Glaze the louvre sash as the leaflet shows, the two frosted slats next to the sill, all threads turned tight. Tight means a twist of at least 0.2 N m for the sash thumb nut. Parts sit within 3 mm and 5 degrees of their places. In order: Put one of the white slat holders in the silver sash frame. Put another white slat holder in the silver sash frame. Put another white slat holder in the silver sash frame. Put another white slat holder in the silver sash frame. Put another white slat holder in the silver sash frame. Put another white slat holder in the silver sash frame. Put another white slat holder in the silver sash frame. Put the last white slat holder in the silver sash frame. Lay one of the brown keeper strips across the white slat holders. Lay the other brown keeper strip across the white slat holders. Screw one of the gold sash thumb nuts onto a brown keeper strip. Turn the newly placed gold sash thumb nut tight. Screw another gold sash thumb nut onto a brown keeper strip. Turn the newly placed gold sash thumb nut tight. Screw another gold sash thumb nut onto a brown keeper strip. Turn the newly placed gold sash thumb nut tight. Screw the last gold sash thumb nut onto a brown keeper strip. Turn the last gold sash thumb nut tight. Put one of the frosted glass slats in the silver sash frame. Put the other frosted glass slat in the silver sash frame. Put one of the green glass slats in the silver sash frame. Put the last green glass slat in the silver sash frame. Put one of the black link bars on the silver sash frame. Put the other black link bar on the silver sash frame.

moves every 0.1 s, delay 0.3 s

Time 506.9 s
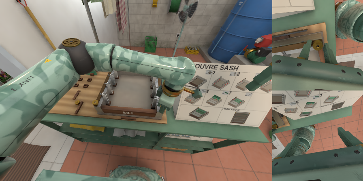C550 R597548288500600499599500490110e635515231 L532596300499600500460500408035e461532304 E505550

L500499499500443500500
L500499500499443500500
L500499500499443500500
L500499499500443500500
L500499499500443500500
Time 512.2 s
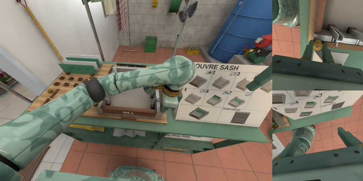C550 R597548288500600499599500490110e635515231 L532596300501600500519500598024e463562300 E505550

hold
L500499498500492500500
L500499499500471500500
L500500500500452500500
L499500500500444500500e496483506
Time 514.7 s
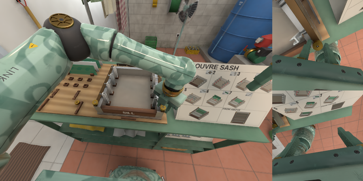C550 R597548288500600499599500490110e635515231 L532596300499600499574500433035e463520302 E505550

L500500500500492500500
hold
hold
hold
L499499500500500500465
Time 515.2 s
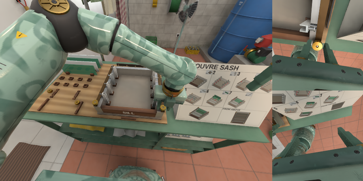C550 R597548288500600499599500490110e635515231 L532596300500600499599500483035e466513299 E505550

hold
L500499499
hold
L500499499500501499500
L500499499500518499500
L500499499500541500500
L500499499500553500500
L500499499500557500500
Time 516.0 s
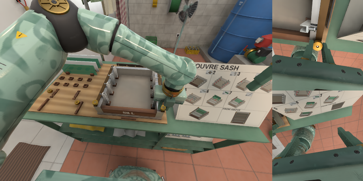C550 R597548288500600499599500490110e635515231 L532596300500600499598500483024e466513299 E505550

L500499499500557500500
L499499499500557500500
L499499499499557500500
L499499500499557500500
L499499500500558500500
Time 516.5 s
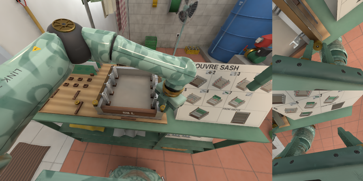C550 R597548288500600499599500490110e635515231 L532596300499600500544500410024e463524303 E505550

L499499500500557499500
L499499500500557499500
L499500500500557500500
L499500500500557500500
L500500500500557500500
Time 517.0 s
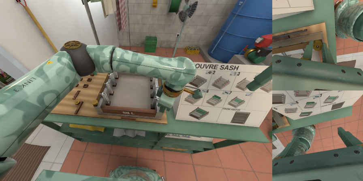C550 R597548288500600499599500490110e635515231 L532596300499600500432500427024e461537305 E505550

L500500500500557500500
L500500500500558499500
L500500500500558499500
L500500500500557499500
L500500500500544499500e502518496
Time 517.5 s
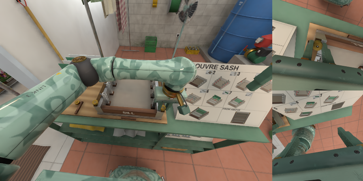C550 R597548288500600499599500490110e635515231 L532596300499600501401499515024e461546304 E505550

L500500500500528499500
L500500500500519499500
L500500500500516500500
L500500500500515500500
L500500500500516500500
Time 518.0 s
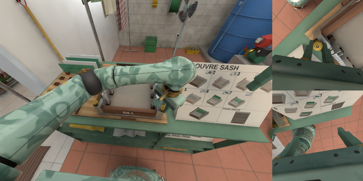C550 R597548288500600499599500490110e635515231 L532596300500600501452500588024e461555302 E505550

L500500500500516500500
L500500500500516500500
L500500500500516499500
L500500500500516499500
L500500500500513500500
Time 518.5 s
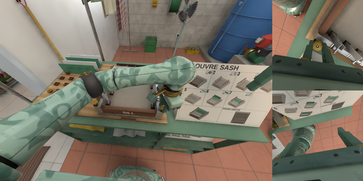C550 R597548288500600499599500490110e635515231 L532596300500600500478500597024e462557302 E505550

L500500500500508500500
L500500500500506500500
L500500500500506500500
L500500500500498500500
hold
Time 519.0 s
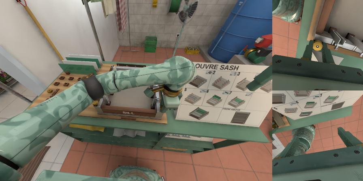C550 R597548288500600499599500490110e635515231 L532596300501600500503500600024e462560301 E505550

hold
hold
hold
L500500500500502500500
L500500500500504500500
L500500500500504500500
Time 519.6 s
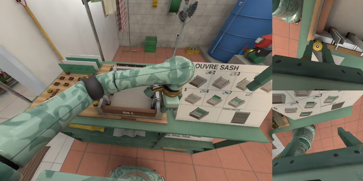C550 R597548288500600499599500490110e635515231 L532596300501600500503500600024e462560301 E505550

hold
hold
L500500500500501500513
hold
hold
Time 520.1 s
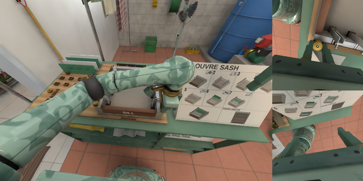C550 R597548288500600499599500490110e635515231 L532596300501600500507500600024e462560301 E505550

hold
L499498498
L499490499
L499481500500498500500
L494477500500493500500
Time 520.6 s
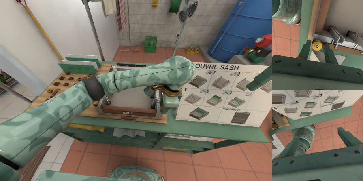C550 R597548288500600499599500490110e635515231 L532596300501600500508500600037e462560301 E505550

L486478502500486500500
L475486506500474500500
L466495508500464500500
L460499509500458500500e459487507
L457500510499455501500e456487504
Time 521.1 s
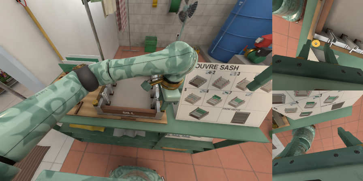C550 R597548288500600499599500490110e635515231 L528587301501600500492500600037e459551304 E505550

L456500510499454501500e455485502
L457500510500454501500
L457500510499453501500
L456499510499453500500
L456499510500454500500
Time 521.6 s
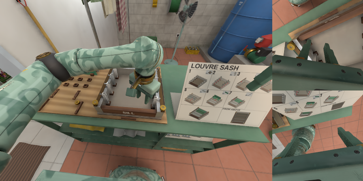C550 R597548288500600499599500490110e635515231 L503586307500600501417500555037e432541307 E505550

L456500510500454501500
L457500511499454501500
L457500511499454501500
L457499510500455501500
L456499510500455501500
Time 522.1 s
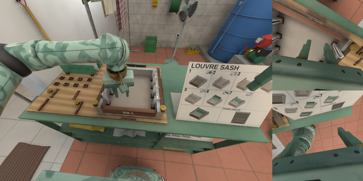C550 R597548288500600499599500490110e635515231 L482586312500600501402500479037e413534302 E505550

L456499510500455500500
L457500509500454500500
L457503509500454501500
L457505510500455501500
L457507511500455501500
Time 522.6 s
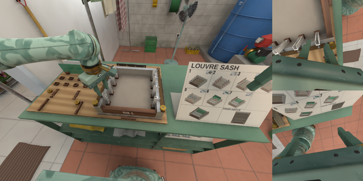C550 R597548288500600499599500490110e635515231 L458586318500600500453500412037e393529291 E505550

L457509510500454501500
L457510510500454500500
L457509510500455500500
L457509510500455501500
L457510510500454501500
